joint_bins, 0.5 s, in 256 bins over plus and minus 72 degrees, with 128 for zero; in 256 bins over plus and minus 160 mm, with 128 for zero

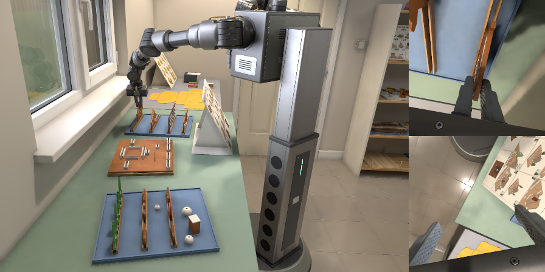R joints 113 16 -98 133 -74 15 -153, 372 -105 345, 0 0 -100, 0 100 0, 110. L joints 83 24 -125 46 -34 22 88, 716 313 102, 26 -23 -94, 65 76 0, 12. Torso joints 835. Base. Camera -851 1136 636, 71 -59 -38, -63 -77 3

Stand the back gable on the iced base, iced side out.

128 128 128 128 128 128 128 255 132 131 129 135 125 126 128 0 128 128 128 128
